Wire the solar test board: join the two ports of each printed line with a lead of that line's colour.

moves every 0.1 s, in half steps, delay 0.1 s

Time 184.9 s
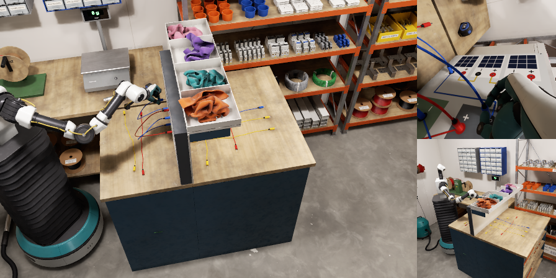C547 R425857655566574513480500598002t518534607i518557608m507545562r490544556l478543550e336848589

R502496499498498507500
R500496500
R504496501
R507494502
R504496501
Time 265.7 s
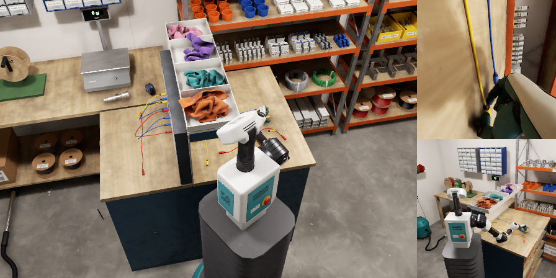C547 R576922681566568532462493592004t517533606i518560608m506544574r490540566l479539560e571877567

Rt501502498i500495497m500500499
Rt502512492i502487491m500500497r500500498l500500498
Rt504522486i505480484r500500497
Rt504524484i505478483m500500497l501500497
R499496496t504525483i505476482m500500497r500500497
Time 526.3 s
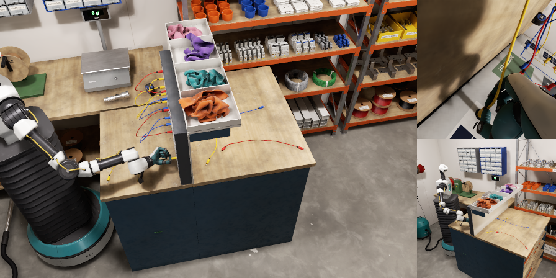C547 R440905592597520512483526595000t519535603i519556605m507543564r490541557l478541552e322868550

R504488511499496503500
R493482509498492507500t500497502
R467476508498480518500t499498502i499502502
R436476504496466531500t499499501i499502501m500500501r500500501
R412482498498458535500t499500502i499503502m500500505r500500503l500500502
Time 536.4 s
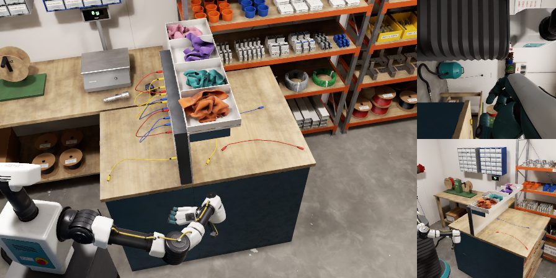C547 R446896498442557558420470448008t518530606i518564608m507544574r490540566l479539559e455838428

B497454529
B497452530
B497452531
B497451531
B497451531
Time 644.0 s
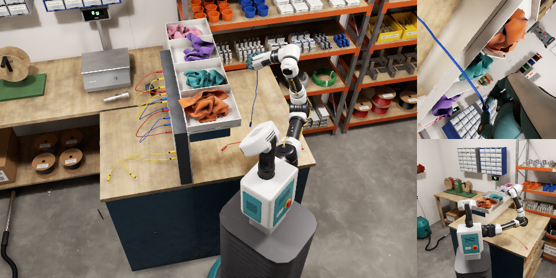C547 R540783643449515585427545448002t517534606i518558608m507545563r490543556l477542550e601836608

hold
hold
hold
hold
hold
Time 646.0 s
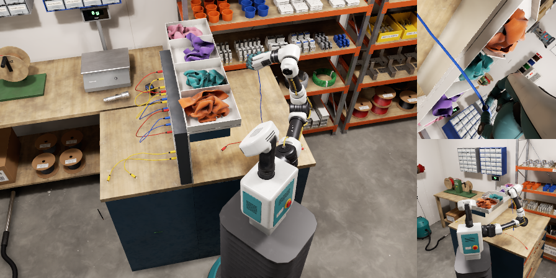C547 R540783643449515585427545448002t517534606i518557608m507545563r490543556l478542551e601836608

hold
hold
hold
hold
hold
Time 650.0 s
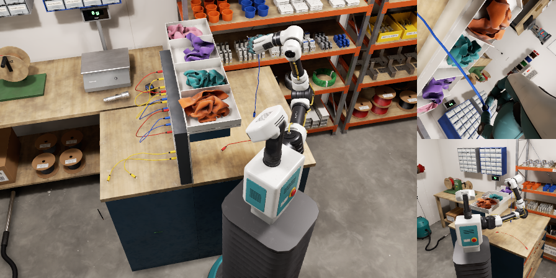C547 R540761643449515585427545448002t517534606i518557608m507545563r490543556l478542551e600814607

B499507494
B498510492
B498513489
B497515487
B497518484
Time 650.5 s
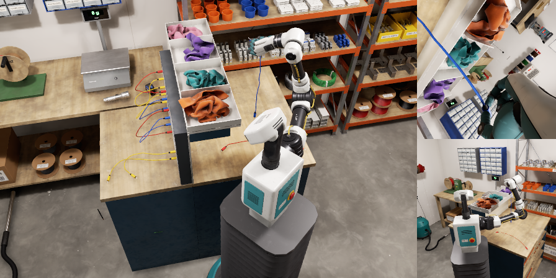C547 R542761639451515586426545450002t517534606i518557608m507545563r490543556l478542551e600814603

B496521481
B496524479
B495527477
B495529474
B495532471
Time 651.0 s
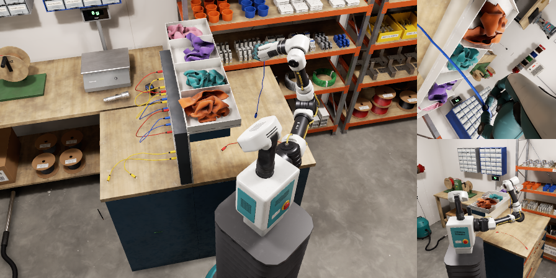C547 R546761629458515589422545456002t517534606i518557608m507545563r490543556l478542551e602814589

B495534470
B494537468
B493540465
B493542463
B493544461
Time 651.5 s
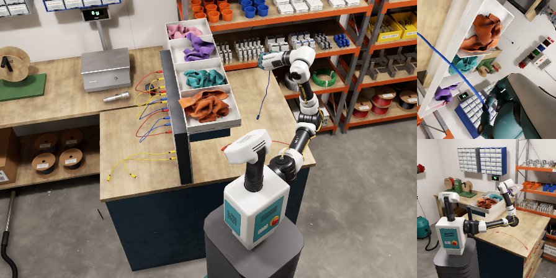C547 R552761612469515594417544465002t517534606i518557608m507545563r490543556l478542551e602814566

B493546459
B493548457
B492551455
B492553454
B492556452
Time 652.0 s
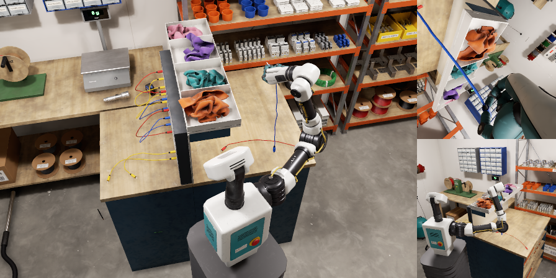C547 R556760591482515597413545477002t517534606i518557608m507545563r490543556l478542551e599814536

B492557450
B491558449
B491560447
B491562446
B491563444
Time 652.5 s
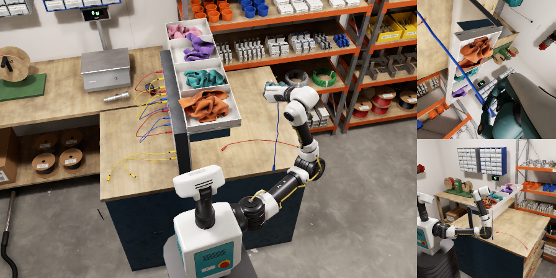C547 R556760560502515599411544495002t517534606i518557608m507545563r490543556l478542551e588814501

B491564444
B491566442
B491567441
B491567441
B491569439
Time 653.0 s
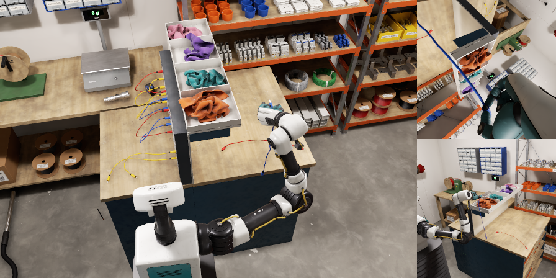C547 R550760531521515597411545512002t517534606i518557608m507545563r490543556l478542551e569814464

B491569440
B490571438
B490571438
B490571437
B490572437
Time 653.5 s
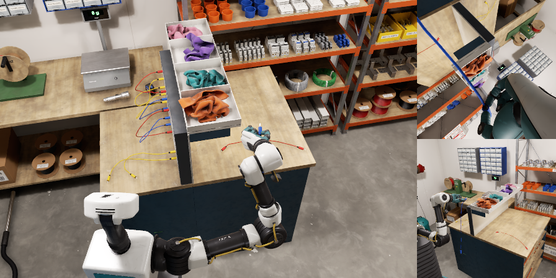C547 R535760497544515589417545534002t517534606i518557608m507545563r490543556l478542551e540814430

B491571437
B491572437
B490572437
B490571438
B491571437
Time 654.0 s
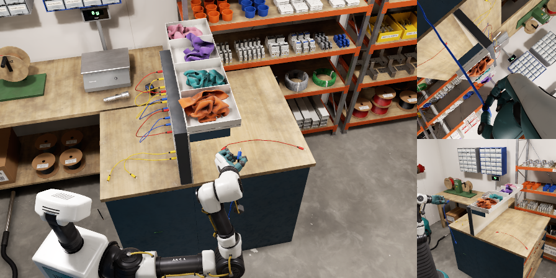C547 R516760471561515578426544550002t517534606i518557608m507545563r490543556l478542551e504814403

B491571437
Rt501513493i503486490 B490570439
Rt501511494i503487491 B490570439
B490570439
Rt501513493i503486490 B491569439
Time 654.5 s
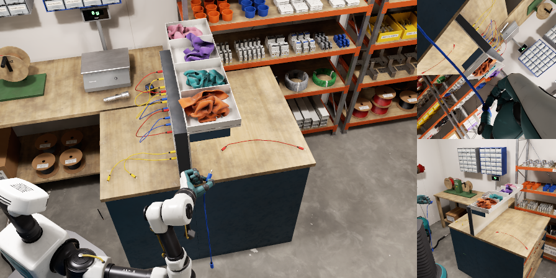C547 R487760447578515560440544567002t517534606i518557608m507545563r490543556l478542551e462814385

Rt501511494i503487491 B491568441
Rt501513493i503486490 B491566442
Rt501511494i503487491 B491565443
B491563445
B491561446
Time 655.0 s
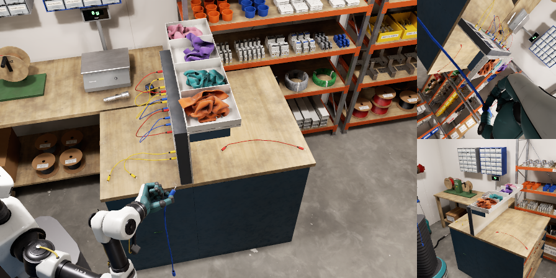C547 R458760432590515542456545578002t517534606i518557608m507545563r490543556l478542551e420814377

R501498504 B491560447
B492559448
B492557450
Rt501513493i503486490 B492555452
B492554453
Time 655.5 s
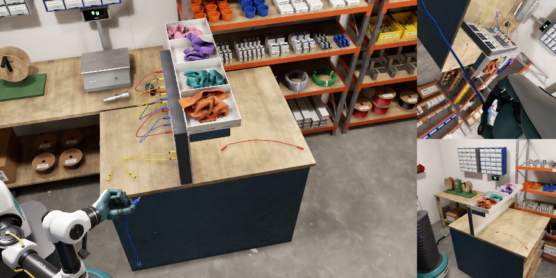C547 R430760425596515524472545585002t517534606i518557608m507545563r490543556l478542551e382814377

Rt501511494i503487491 B492552454
Rt501513494i502486491 B492548457
B493546459
B493545461
Rt501511494i502487491 B493543462
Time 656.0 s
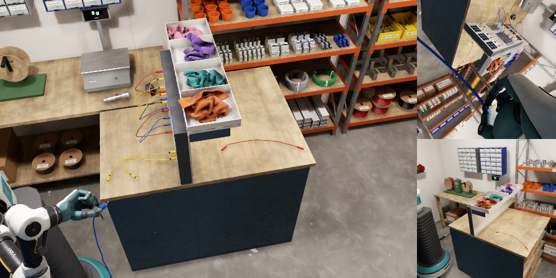C547 R406760422599515509486544588002t516534606i520557608m507545563r490543556l478542551e350814383

Rt502513493i502486490 B493540465
B494537467
Rt502512494i503487492 B495535469
B495533471
B495530474
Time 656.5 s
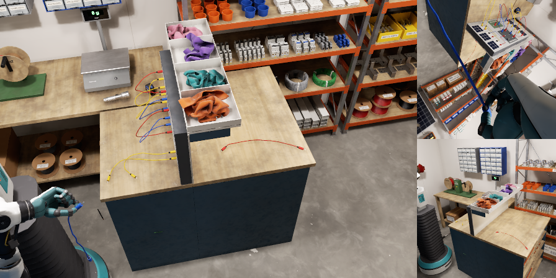C547 R387760423599515496497545589002t516534607i518557608m507545563r490543556l478542551e326814392

B495527477
B496524479
B496521481
B497518483
B497516486
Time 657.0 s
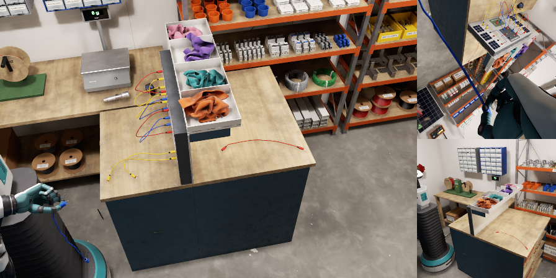C547 R375760425598515488504545589002t516534607i518557608m507545563r490543556l478542551e310814399

B498513489
B498510491
B499507494
B499504496
B500502499
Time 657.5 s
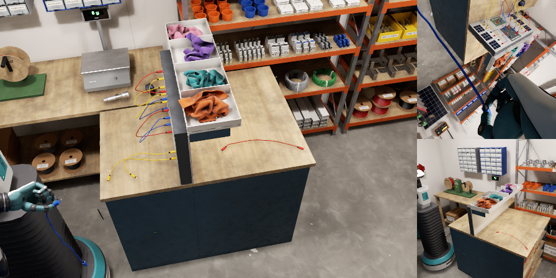C547 R370760426598515485507545589002t516534607i518557608m507545563r490543556l478542551e304814403

B501506504
B504514510
B507524517
Rt502514492i503486490 B509534523
Rt502517490i504484488 B511543528
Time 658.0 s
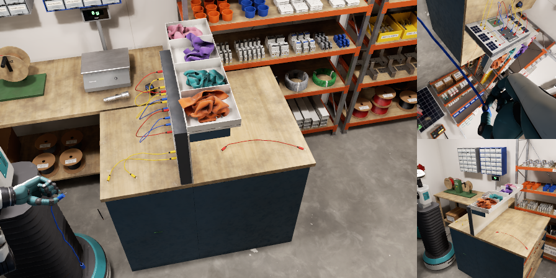C547 R373761436598515488504544590002t516534607i518557608m507545563r490543556l478542551e308814411

Rt502515492i503485490r500500499 B513550533
Rt501512494i502488492 B514557538
B515562542
B516566544
Rt502511494 B517568545
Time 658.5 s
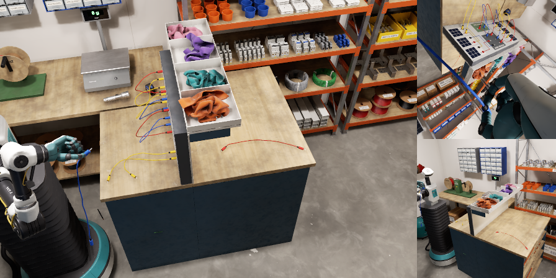C547 R384761479599515500493545589001t516535606i522557608m507545563r490543556l478542550e322814447

B517569545
B517569546
B516567545
B515565544
Rt504510495 B514560540
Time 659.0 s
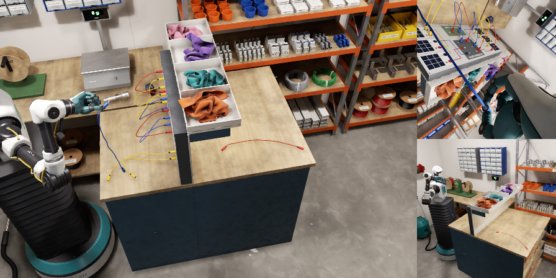C547 R391761545597515518477545587001t515535605i523557608m507545563r490543555l478542550e334814496

B514555537
B513549533
B510541528
B508532522
B506523516
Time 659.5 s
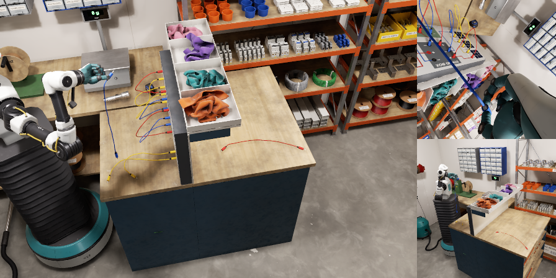C547 R388760589594515530467545583001t516535606i523557608m507545563r490543555l478542550e337814535

B504514509
hold
hold
hold
Rt504511495i498487491
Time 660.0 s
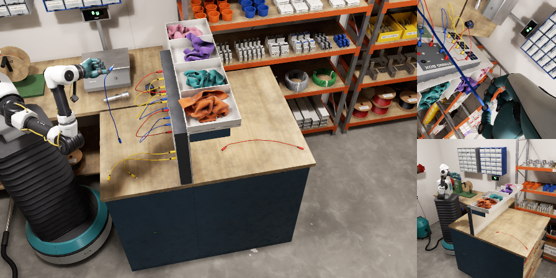C547 R387761596594515532465544582001t516535606i523557608m507545563r490543555l478542550e337814545

hold
hold
hold
hold
hold
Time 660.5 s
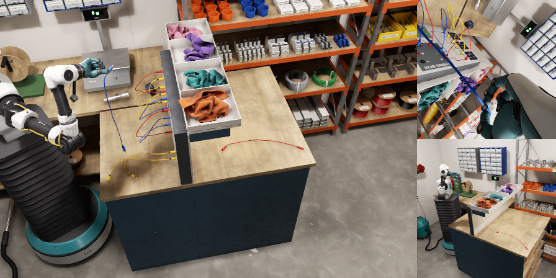C547 R386760597594515532465545582001t518534606i523557608m507545563r490543555l478542550e338814546

R498496501
hold
hold
hold
hold
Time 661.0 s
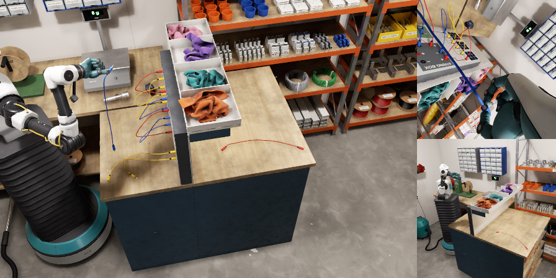C547 R386760597594515532465545582001t518534606i522557608m507545563r490543555l478542550e338814546

Rt504512494
hold
hold
hold
hold
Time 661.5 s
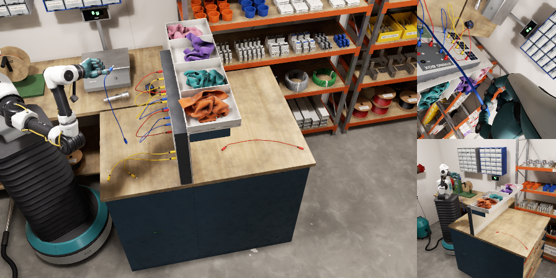C547 R386760597594515532465545582002t521534607i522556608m507545563r490543555l478542550e338814546

hold
hold
hold
hold
hold
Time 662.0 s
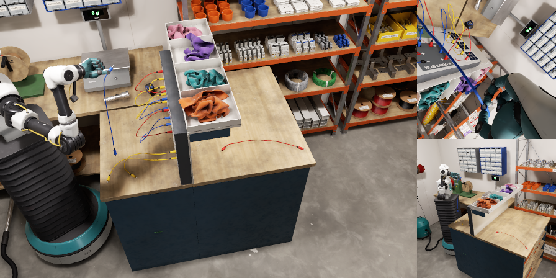C547 R386760597594515532465545582002t521534607i522556608m507545563r490543555l478542550e338814546

hold
hold
Rt501513493i499488493
hold
hold
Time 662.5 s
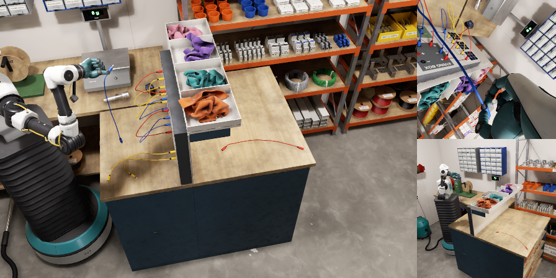C547 R386760597594515532465545582002t521534607i519556607m507545563r490543555l478542550e338814546

Ri502491495
hold
hold
hold
hold
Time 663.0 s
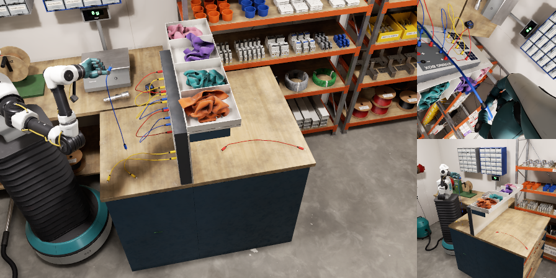C547 R386760597594515532465545582001t522534607i519556608m507545563r490543555l478542550e338814546

hold
Rt499512493i502490494
hold
hold
hold
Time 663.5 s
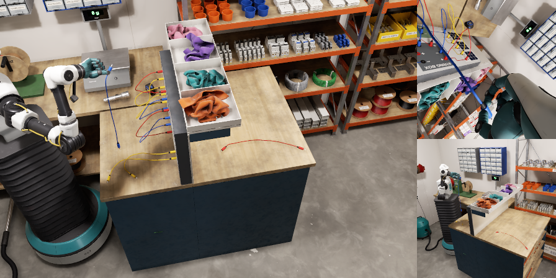C547 R386760597594515532465545582001t521534607i522556608m507545563r490543555l478542550e338814546

hold
hold
hold
hold
hold
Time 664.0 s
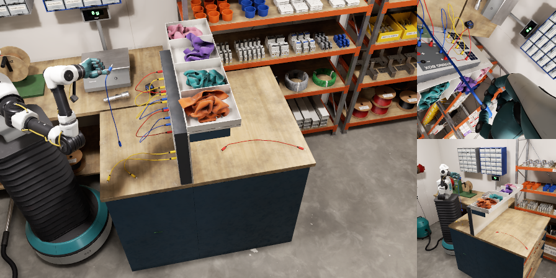C547 R386760597594515532465545582001t520534607i522557608m507545563r490543555l478542550e338814546

hold
hold
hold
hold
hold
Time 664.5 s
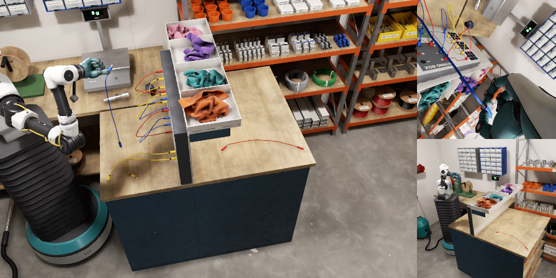C547 R386760597594515532465545582001t520534607i522557608m507545563r490543555l478542550e338814546

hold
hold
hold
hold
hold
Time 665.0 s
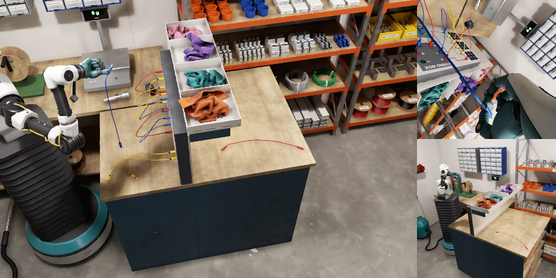C547 R386760597594515532465545582001t520534607i522557608m507545563r490543555l478542550e338814546

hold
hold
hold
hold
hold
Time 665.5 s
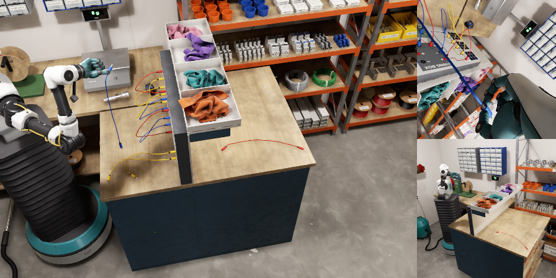C547 R386760597594515532465545582001t520534607i522557608m507545563r490543555l478542550e338814546

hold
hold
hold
R496498512499500498500
R491502522499498496500
R486510539499496496500
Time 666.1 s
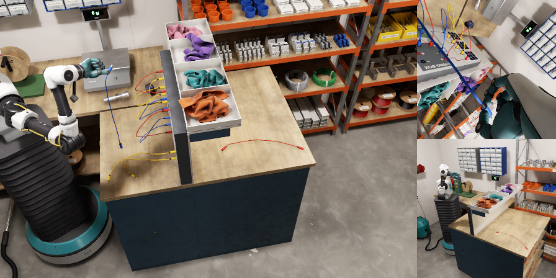C547 R386761597594514532465545582001t520534607i522557608m507545563r490543555l478542550e338814546

R481516554498494494500
R482522568499490496500
R484526578502486499500
R486534590505482502500
R487542594508480505500t500513492i498489493
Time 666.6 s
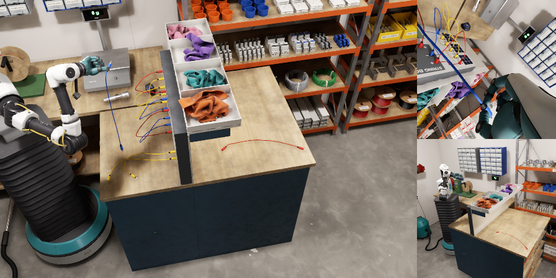C547 R382766611592512538461546580001t520534607i522557608m507545563r490543555l478542550e340819550

R490546591510480509500
R491548580509480512500
R492550571507484512500i502490495
R492552560505488513500
R496556548503490514500
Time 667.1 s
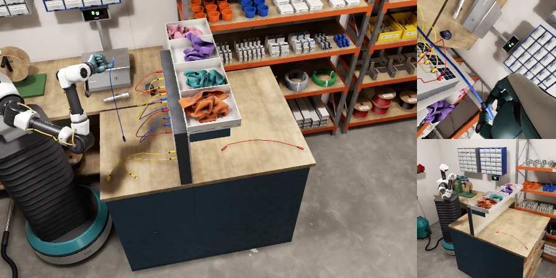C547 R380779633583515554445537575002t520534607i518557608m507545563r490543555l478542550e342830560

R500556536502494512500
R504554522498498511500
R506550511495502510500
R509546501493504511500
R512544493493506509500
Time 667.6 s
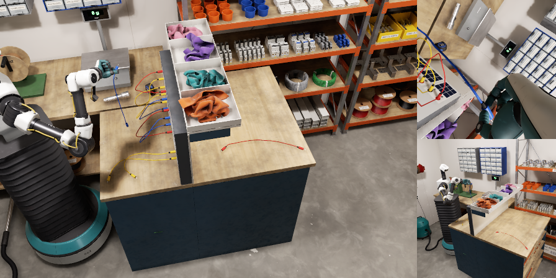C547 R381795641579524557438530573002t520534607i518557608m507545563r490543555l478542550e340839562

R514542486490508508500
R518544479488510507500
R521548469484512508500
R523550464482514509500
R527552456481516511500
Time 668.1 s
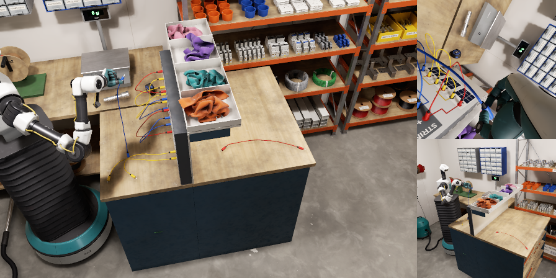C547 R386808636580536548442533574002t520534607i518557608m507545563r490543555l478542550e337841555

R531558450481518511500t499513492i502489494
R537564444481522513500
R540568441482522515500
R543572442483522517500
R545574443485522516500
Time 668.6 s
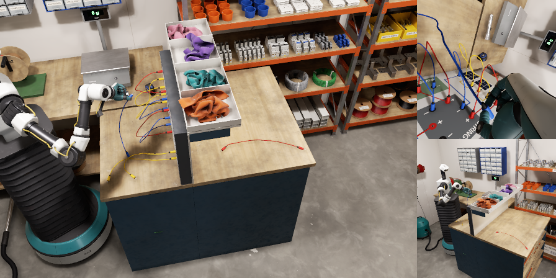C547 R395825622582551527450539578002t519534607i518557608m507545563r490543555l478542550e332840545

R544576446489524517500t500514491i503488493
R546578445494524517500
R547578449497524516500t499512492i502489494
R550578450499524515500
R551578454503526514500t501513492i502487492
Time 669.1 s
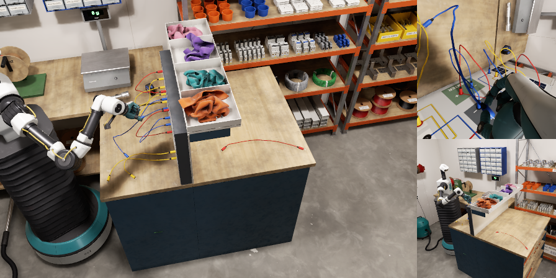C547 R408847606576565505461539584001t518535606i519557608m507545563r490543555l478542550e329843542

R554578455507528512500t502516490i503485490
R556580456509528514500t503518488i504483488
R559578457509528514500t503521486i505481486
R565568468507524512500t503523484i504478484
R569554479505518509500t504525482i506476482
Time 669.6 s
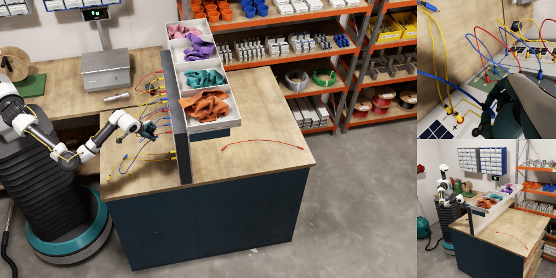C547 R423869593566575492478529593001t517535606i518557608m507545563r490543555l478542550e329851549

R554532497502510506500
R535510509i505476481
R515496512500500500500
Rt504523483i505477482
Rt503519487i504481485m500501499r500501499l500501500
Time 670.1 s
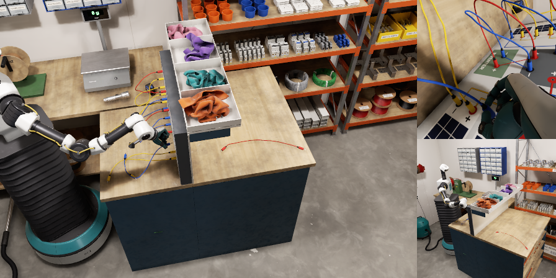C547 R435879591560579489485526595001t516536606i519557609m507545563r490543555l478542550e336852566

R497494499499500498500t503515491i503484489m500501498l500501499
Rt502511494i502488492
hold
Rt502511493m500499501l501500501
hold
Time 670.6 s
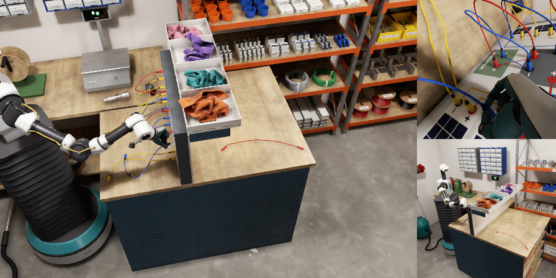C547 R435878591561579489485526595002t516535606i518557609m507546561r490544555l478543549e336852566

R496498499501502502500
R499504498498506507500
R499506498498506507500
R499502503499504504500t502511494r500499501l500499501
hold
